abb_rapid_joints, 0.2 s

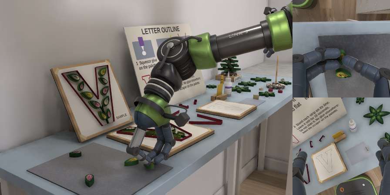R joints 13 -26 118 59 -63 66, 446 -188 205, 63 5 -78, -22 -95 -24, 126, tips 0 -75 146, 12 74 147, -12 74 147. L joints 30 -11 84 -47 -59 -97, 325 455 15, 0 8 -100, -5 100 8, 3, tips 0 10 130, 12 -10 130, -12 -10 131. Torso joints 799. Base. Camera -153 919 330, 70 -67 -24, -69 -72 -1
T_ROB_R: MoveAbsJ [12.5,-25.8,117.8,59.4,-63.2,66.3], vmax, fine, tool0;
T_ROB_R: g_MoveTo 126.1;
T_ROB_R: Set_thumb [0.0,-74.9,145.6];
T_ROB_R: Set_index [11.5,73.6,146.7];
T_ROB_R: Set_middle [-11.5,73.6,146.7];
T_ROB_L: MoveAbsJ [30.5,-10.5,84.1,-46.6,-58.7,-97.4], vmax, fine, tool0;
T_ROB_L: g_MoveTo 3.1;
T_ROB_L: Set_thumb [0.0,10.2,129.6];
T_ROB_L: Set_index [11.5,-10.2,130.4];
T_ROB_L: Set_middle [-11.5,-9.8,131.0];
Set_torso [799.0];
Set_base [0.0,0.0,0.0];

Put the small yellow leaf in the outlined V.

T_ROB_R: MoveAbsJ [12.6,-25.8,117.8,59.4,-63.3,66.2], vmax, fine, tool0;
T_ROB_L: MoveAbsJ [27.4,-16.2,91.0,-52.5,-56.6,-87.1], vmax, fine, tool0;
T_ROB_L: g_MoveTo 0.0;
T_ROB_L: Set_thumb [0.0,8.5,128.6];
T_ROB_L: Set_index [11.5,-8.7,129.8];
T_ROB_L: Set_middle [-11.5,-7.5,130.1];
Set_base [0.1,-0.1,0.0];
